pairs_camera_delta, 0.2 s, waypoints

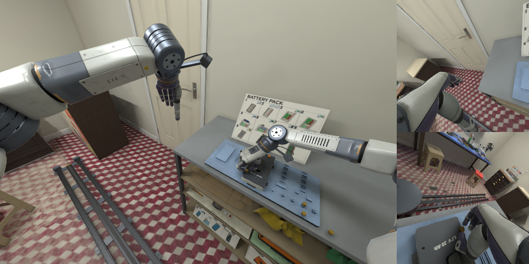R 228 184 631, 0 82 57, -100 4 -6, 8, tips 17 31 106, 18 64 108, 6 44 74, -10 40 66, -21 39 60. L -83 -84 489, 0 81 58, 23 57 -79, 96, tips 15 12 123, 21 -106 124, 4 -106 125, -13 -107 122, -28 -104 102. Base. Camera 558, 0 -81 -58

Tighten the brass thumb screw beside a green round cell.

R: position x=-1 y=+1 z=+0 rotation rx=-0.1 ry=-8.1 rz=-5.3 grip=-1 thumb thumb_x=+0 thumb_y=-1 thumb_z=+1 index index_x=+0 index_y=-1 index_z=+0 middle middle_x=+0 middle_y=+0 middle_z=+0 ring ring_x=+0 ring_y=+0 ring_z=-1 little little_x=+0 little_y=+0 little_z=+0 | L: position x=+0 y=+0 z=+0
